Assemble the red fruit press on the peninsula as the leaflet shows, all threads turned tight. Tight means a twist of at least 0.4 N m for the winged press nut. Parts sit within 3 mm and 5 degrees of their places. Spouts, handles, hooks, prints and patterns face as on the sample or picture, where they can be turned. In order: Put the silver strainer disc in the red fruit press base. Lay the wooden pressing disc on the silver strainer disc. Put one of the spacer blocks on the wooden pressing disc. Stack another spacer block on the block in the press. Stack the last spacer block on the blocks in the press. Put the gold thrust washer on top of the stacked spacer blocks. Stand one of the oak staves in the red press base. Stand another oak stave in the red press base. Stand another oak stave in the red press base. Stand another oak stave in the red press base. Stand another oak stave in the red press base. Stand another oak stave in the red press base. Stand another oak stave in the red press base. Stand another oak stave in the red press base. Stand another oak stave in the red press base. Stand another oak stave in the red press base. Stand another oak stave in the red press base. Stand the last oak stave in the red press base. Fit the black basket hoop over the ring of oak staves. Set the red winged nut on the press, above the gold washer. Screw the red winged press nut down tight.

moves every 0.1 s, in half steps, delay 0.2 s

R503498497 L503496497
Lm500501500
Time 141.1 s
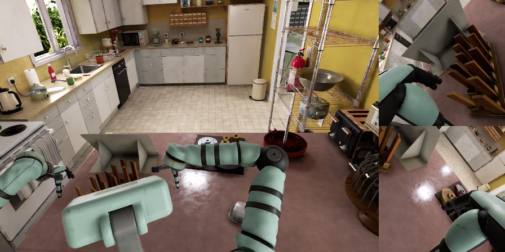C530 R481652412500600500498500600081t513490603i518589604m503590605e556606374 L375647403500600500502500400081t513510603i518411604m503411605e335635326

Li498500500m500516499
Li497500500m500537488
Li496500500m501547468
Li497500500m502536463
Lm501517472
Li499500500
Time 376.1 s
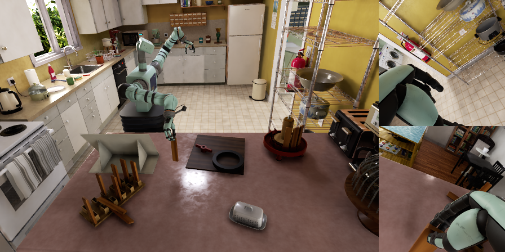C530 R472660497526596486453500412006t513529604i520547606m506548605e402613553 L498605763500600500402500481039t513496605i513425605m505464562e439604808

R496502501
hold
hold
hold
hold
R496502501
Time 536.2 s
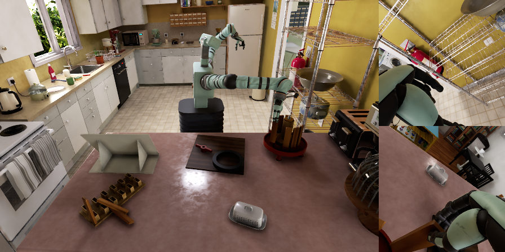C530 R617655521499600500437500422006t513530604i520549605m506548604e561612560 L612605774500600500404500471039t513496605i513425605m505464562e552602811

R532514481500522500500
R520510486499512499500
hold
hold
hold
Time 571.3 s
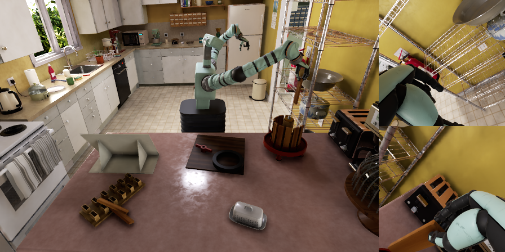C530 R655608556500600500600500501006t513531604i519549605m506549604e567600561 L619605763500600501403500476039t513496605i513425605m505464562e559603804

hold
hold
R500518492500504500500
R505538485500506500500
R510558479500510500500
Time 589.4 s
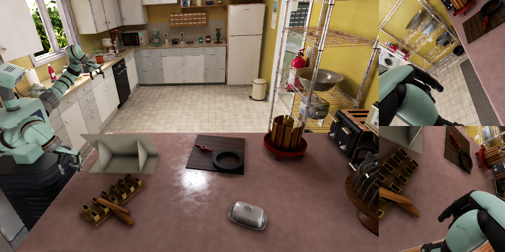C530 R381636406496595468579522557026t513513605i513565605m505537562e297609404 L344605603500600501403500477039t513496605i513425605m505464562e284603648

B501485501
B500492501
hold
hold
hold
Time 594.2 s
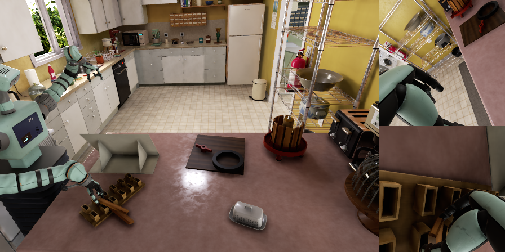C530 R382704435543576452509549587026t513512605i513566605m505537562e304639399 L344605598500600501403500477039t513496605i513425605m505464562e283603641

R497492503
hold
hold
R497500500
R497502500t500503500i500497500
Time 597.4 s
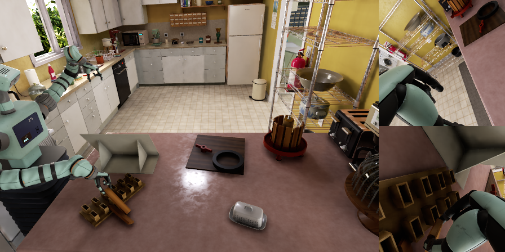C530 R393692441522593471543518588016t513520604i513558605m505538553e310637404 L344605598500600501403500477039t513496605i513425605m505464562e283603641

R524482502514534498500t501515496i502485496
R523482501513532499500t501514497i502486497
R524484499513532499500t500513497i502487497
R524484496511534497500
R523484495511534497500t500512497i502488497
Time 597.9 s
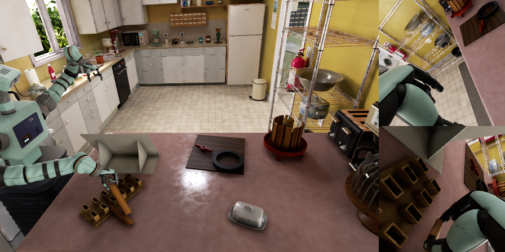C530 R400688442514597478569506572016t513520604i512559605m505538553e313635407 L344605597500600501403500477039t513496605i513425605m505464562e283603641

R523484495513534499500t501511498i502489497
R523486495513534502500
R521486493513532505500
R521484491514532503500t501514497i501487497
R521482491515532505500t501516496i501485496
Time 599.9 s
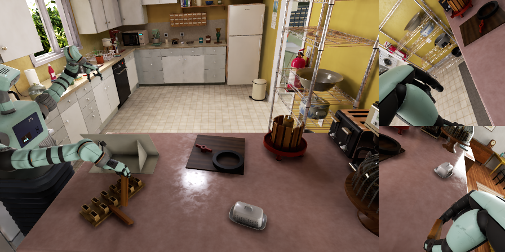C530 R420666435510596526593500464016t512519604i512558605m505538553e320623417 L344605598500600501403500477039t513496605i513425605m505464562e283603641

R497496497500500500500t501517496
hold
hold
R488494508506506497500t502515497i502485496
R478492515511512495500t502514497i502486496
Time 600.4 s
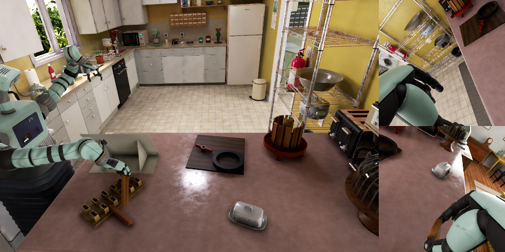C530 R420666435510596525593500464016t512520604i513558606m505538553e320623418 L344605597500600501403500477039t513496605i513425605m505464562e283603641

R468488519516516493500t502513497i501487496
R463486525519520491500t501512497i500488497
R460486527520520489500
R460490527523520489500
R458500532523520489500t501513497i502487497e474488475
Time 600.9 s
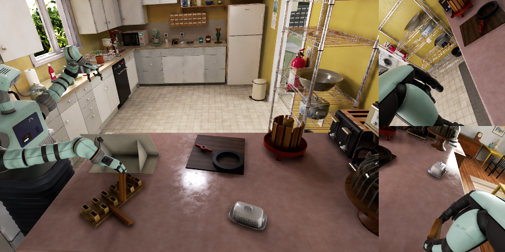C530 R413664441521591535587499451016t512519605i513558605m505538553e313619409 L344605598500600501403500477039t513496605i513425605m505464562e283603641

R457512533520520489500
R461518529514514492500
R470522521509510495500
R486512511
R494502503503500500500
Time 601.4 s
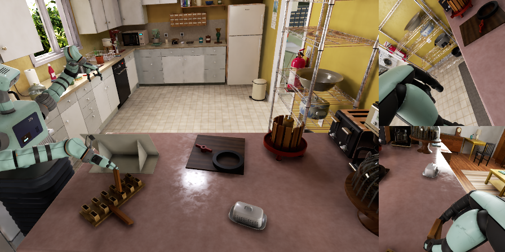C530 R403666449536582546578501437016t513520605i512559605m505538553e307619403 L344605598500600501403500477039t513496605i513425605m505464562e283603641

hold
R497498500500500500500
R499496499
hold
R497502497503498494500
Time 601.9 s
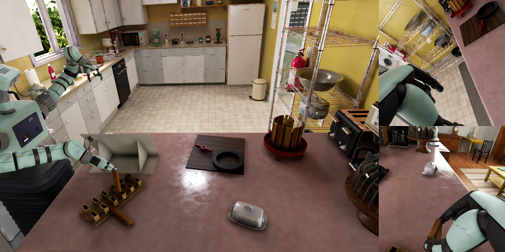C530 R402668450537581546577501437016t513520605i512559605m505538553e307619403 L344605597500600501403500477039t513496605i513425605m505464562e283603641

R497510497504496490500
R497512497504496493500
R497514497504498496500
R496514498
R497516500
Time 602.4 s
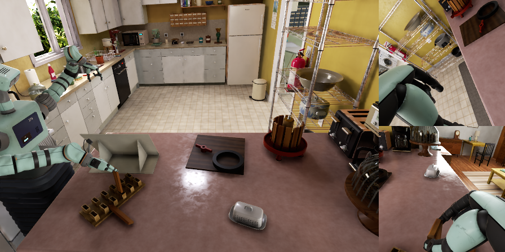C530 R402670450539577549579499438016t513520605i512559605m505538553e306623401 L344605597500600501403500477039t513496605i513425605m505464562e283603641

R499518501
R497522500
R496524498
R497522500
R497512500
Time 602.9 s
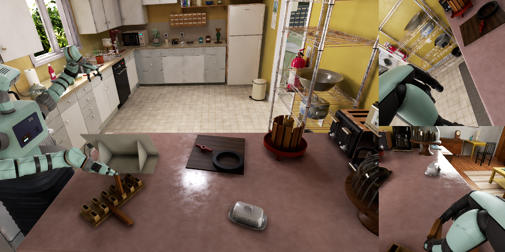C530 R402676450540577550579499438016t513520605i512559605m505538553e307626401 L344605598500600501403500477039t513496605i513425605m505464562e283603641

hold
hold
Rt500506499i501494499
R499496499t501500500i500499500
Rt500499500i500501500
Rt500499500i500502500
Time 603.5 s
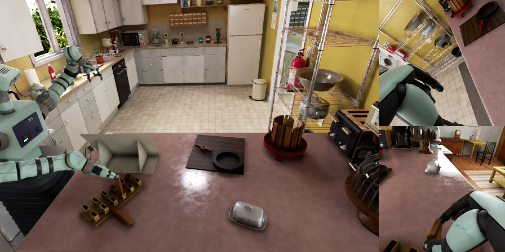C530 R402679450540577550579499438017t513519605i513559606m505538553e307627401 L344605598500600501403500477039t513496605i513425605m505464562e283603641

R497496500t500498500i500502500
Rt500497500i500503500
Rt500493500i500506500m500499504
Rt500495500m500500505
Rm500500505
Rm500500505
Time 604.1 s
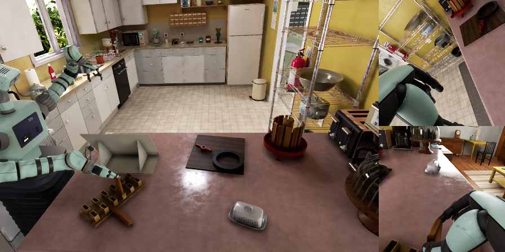C530 R402679450540577550579499438026t513513605i512566606m505537556e307627401 L344605598500600501403500477039t513496605i513425605m505464562e283603641

R497492500m500500504
R497480500m500499504
R497468500e499478501
R497458500
R497454500
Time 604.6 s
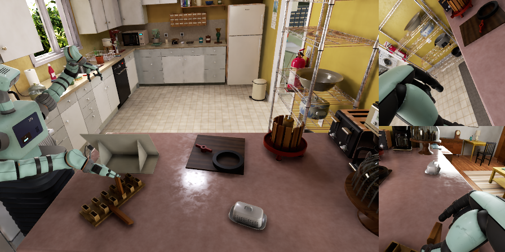C530 R402675450540577550579499438028t513512605i512567606m505536562e307625401 L344605597500600501403500477039t513496605i513425605m505464562e283603641

R497460500
R497474500
hold
R499496499
hold
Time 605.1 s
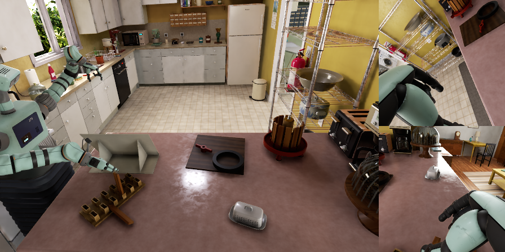C530 R402667450540577550579499438027t513512605i512567606m505536562e306621401 L344605598500600501403500477039t513496605i513425605m505464562e283603641

hold
Ri500501500
Rt500495500i501506500m500501508
R497496500t500488501i504513501m499510527
Rt500481499i506519499m499534540
Rt500482498i505516498m500545534
Ri504509498m501543517
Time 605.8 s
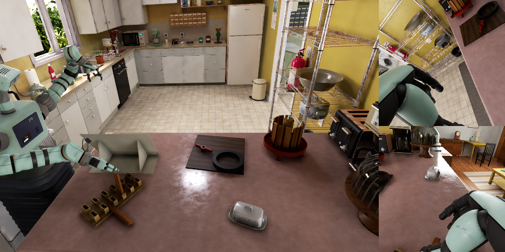C530 R402667450540577550579499438041t512504606i515576606m504539580e306621401 L344605598500600501403500477039t513496605i513425605m505464562e283603641

Rm501526503
Rm501513500
Rm501505499
R497496500497496500500t500501501i500499501m500500499
R500494500491490503500m500499500
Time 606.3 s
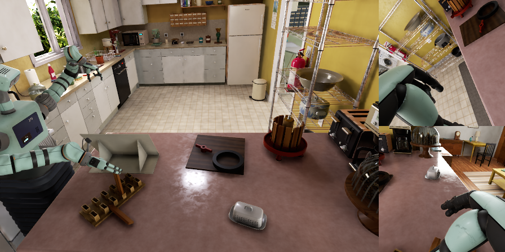C530 R402667450540577550579499438081t512489603i520589604m505589606e306621401 L344605598500600501403500477039t513496605i513425605m505464562e283603641

R500494500487484507500t500504501i500496501m500496500
R500492500484478510500t500506502i500496501
R501490501484474510500t500502501i501500500m500499500
R500488503483472508500t500501500i501502499m500499500
R500490500483474508500t500506501i500501499m500496500
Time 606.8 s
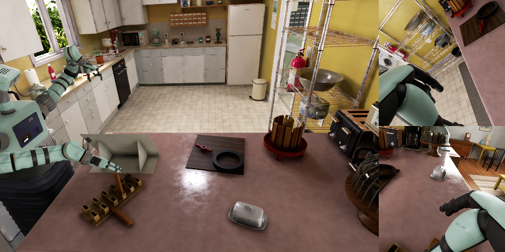C530 R403667450529584546587498450077t512494604i519582607m505586605e307618403 L344605598500600501403500477039t513496605i513425605m505464562e283603641

R500492500483474508500t500504500i500501499
R499492501481472507500t500504500i500496499m500495500
R499490501483472505500t500502499m500495500
R499490501484474504500t500503499i500496498m500495500
R500492503486474502500t500504500i500501499m500495500
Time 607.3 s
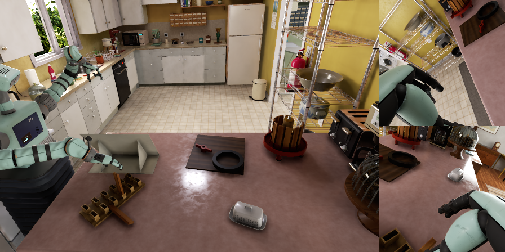C530 R403665450511592537597498475068t513499605i520578607m505581605e309617405 L344605598500600501403500477039t513496605i513425605m505464562e283603641

R499494501487472501500t500505500i500497499m500495500
R499496501487470501500t500502500i501500500m500499500
R499496501487470498500t500507500i500496500m500498500
R499498501489468497500t500501500i500498500m500498500
R497500500489468497500t500505500i500495500m500495500
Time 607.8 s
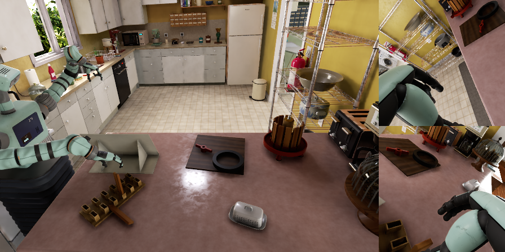C530 R403664450501597526600498502059t513504604i520575605m505575605e312619407 L344605598500600501403500477039t513496605i513425605m505464562e283603641

R499500501489466497500t500504500i500495500m500495500
R499502501489466497500i500495500m500495500e514512512
R499502501492466497500t500504500i500495500m500495500
R497502500492464497500t500504500i500495500m500495500
R497502500490464496500t500504500i500495500m500495500
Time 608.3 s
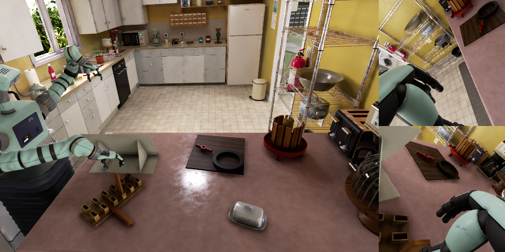C530 R403665450497599515594497534047t513510604i520569605m505569605e314623409 L344605598500600501403500477039t513496605i513425605m505464562e283603641

R497504500490466496500t500504500i500495500m500495500
R497504500492466494500t500504500i500495500m500495500
R496504501493464496500t500504500i500495500m500495500
R497502503492466497500t500504500i500495500m500495500
R499502501492468497500t500504500i500495500m500495500
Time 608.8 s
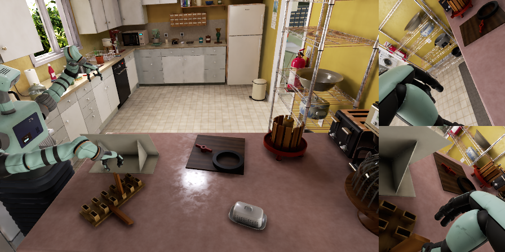C530 R403667450498600506577498564034t513515605i520561605m505561605e317628412 L344605598500600501403500477039t513496605i513425605m505464562e283603641

R497502500493474496500t500504500i500497500m500497500
R497502500494482497500t500505500
Rt500504499i500498499m500498499
R496496498500498500500t500501500i501500500m501500500
Rt500501500i500501500m501500500
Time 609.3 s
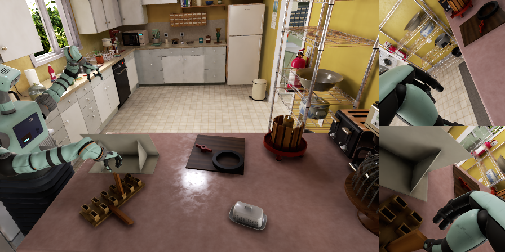C530 R403668451500600500560500580023t513521605i520556605m505556605e320630416 L344605598500600501403500477039t513496605i513425605m505464562e283603641

Ri500501500m500501500
hold
R497498500
R497510500
R497524500
R496532498
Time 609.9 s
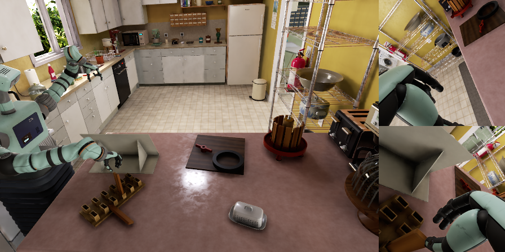C530 R403669450500600500559500580021t513523604i520556605m505556605e320630416 L344605598500600501403500477039t513496605i513425605m505464562e283603641

R496534498
R499532499
R497526500e500508503
R497514500
hold
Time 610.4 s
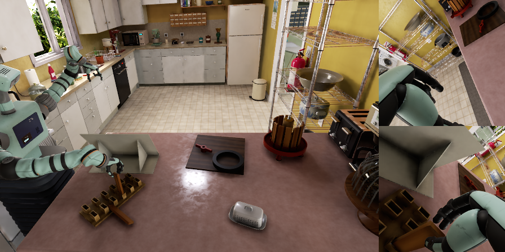C530 R403679450500600500559500580021t513523604i520556605m505556605e320635416 L344605597500600501403500477039t513496605i513425605m505464562e283603641

R497498500500502500500
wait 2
Rt500502500i500499500m500499500
Rt500505500i500497500m500496500
hold
Rt500504500i500496500m500496500
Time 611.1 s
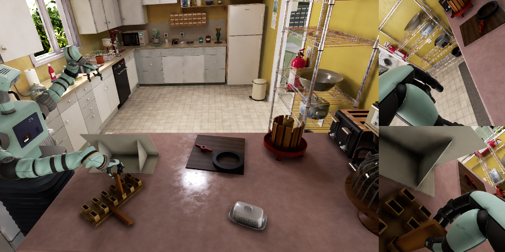C530 R403679450500600500560500580020t513523604i520556605m505556605e320635416 L344605598500600501403500477039t513496605i513425605m505464562e283603641

Rt500504500i500496500m500496500
Rt500504500m500496500
Ri500496500m500496500
Rt500505498i500499499m500499499
Rt501512495i499496498m500496497
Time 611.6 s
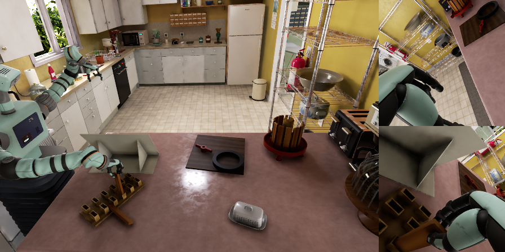C530 R403679450500600500560500580009t513529605i520551605m505550605e320635416 L344605598500600501403500477039t513496605i513425605m505464562e283603641

Rt502518492i498493497m499493496
Rt502516494
Rt501515494
R496496498i499492497
hold
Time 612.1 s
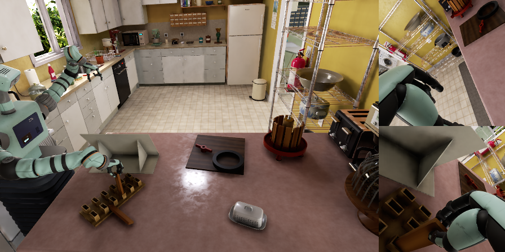C530 R403679450500600500560500580006t513532603i519550605m505550604e320635416 L344605598500600501403500477039t513496605i513425605m505464562e283603641

hold
R497492500
R497488500
R497484500
R497480500
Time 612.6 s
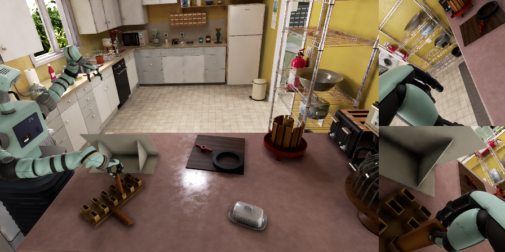C530 R403679450500600500560500580006t513532604i520550604m505550604e320634416 L344605598500600501403500477039t513496605i513425605m505464562e283603641

R497478500
R496480498
R497486497
hold
hold
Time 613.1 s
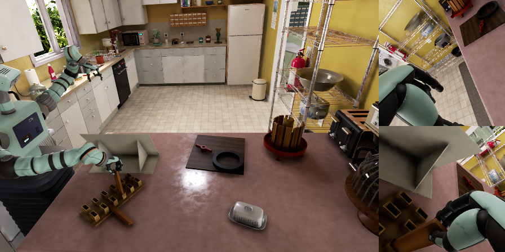C530 R403675450500600500560500580006t513532604i520550604m505550604e320632416 L344605598500600501403500477039t513496605i513425605m505464562e283603641

R497498500
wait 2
R497478500
R494458497
R491440481500508500500
R487426466500516500500
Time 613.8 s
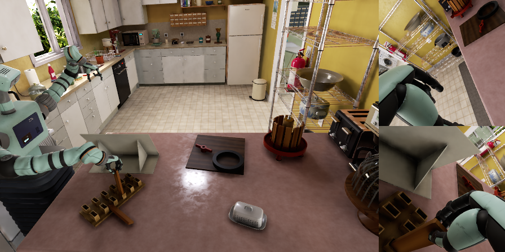C530 R403672450500600500560500580006t513532604i520550604m505550604e319630416 L344605598500600501403500477039t513496605i513425605m505464562e283603641

R481422451500522500500
R479422443500526500500
R477424439500526500500
R477424439500526500500e465456478
R479422440500526500500
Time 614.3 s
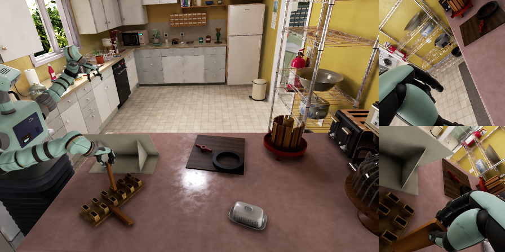C530 R399652438500600500574500567006t513532604i520550604m505550604e312620408 L344605598500600501403500477039t513496605i513425605m505464562e283603641

R479422440500526500500
R479424440500526500500
R479424440500526500500t500514494
R477422439500524500500
R476422440500524500500
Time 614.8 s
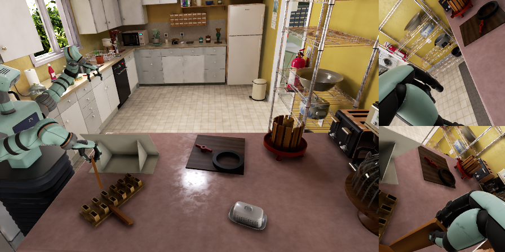C530 R394632421500600500588500547006t513532604i520550604m505550604e305609404 L344605597500600501403500477039t513496605i513425605m505464562e283603641

R479426443497524500500
R480432447497522500500
R484446460500516500500
R488462473500512500500
R495478486
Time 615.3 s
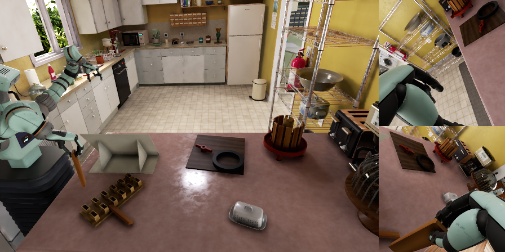C530 R389612405500600500596500527006t512532603i520550604m505550604e303601407 L344605597500600501403500477039t513496605i513425605m505464562e283603641

R496492496
hold
hold
hold
B500503500
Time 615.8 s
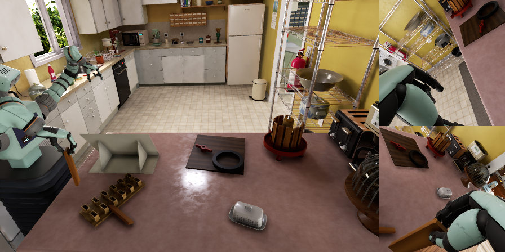C530 R388609403500600500597500523006t512532603i520550604m505550604e304600408 L344605597500600501403500477039t513496605i513425605m505464562e283603641

B500508500
B500515500
B499521499
B499527499
B499532499
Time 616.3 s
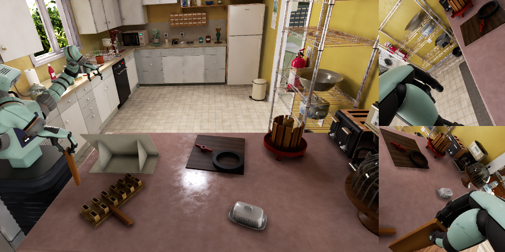C530 R389610406500600501597500523006t512532603i520550604m505550604e304600414 L344605600500600501403500477039t513496605i513425605m505464562e284603647

B499537499
B499542499
B499547499
B499552499
B498556499
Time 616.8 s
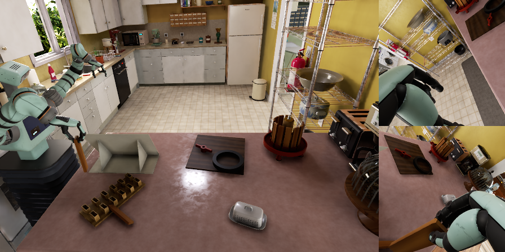C530 R389609426500600500597500523006t512532603i520550604m505550604e304600435 L345605621500600501403500478039t513496605i513425605m505464562e285603668

B498560499
B499563499
B499565499
B498567499
B498570498
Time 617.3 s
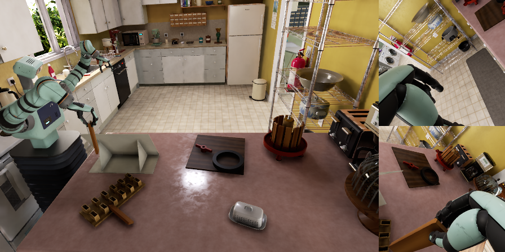C530 R390609459500600500597500522006t512532603i520550604m505550604e306600469 L347605654500600501402500478039t513496605i513425605m505464562e287603701

B498571498
B498572498
B498572499
B498572499
B498571499
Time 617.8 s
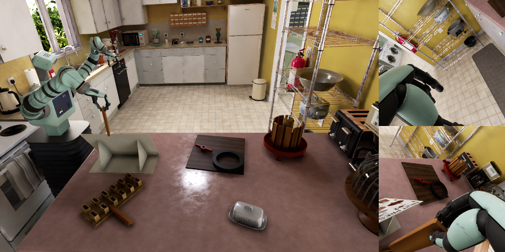C530 R391609497500600500598500522006t512532603i520550604m505550604e307600508 L350605692500600501402500479039t513496605i513425605m505464562e290603741

B499569498
B499568498
B498566499
Rt502514495i499492497 B498563499
B499560498
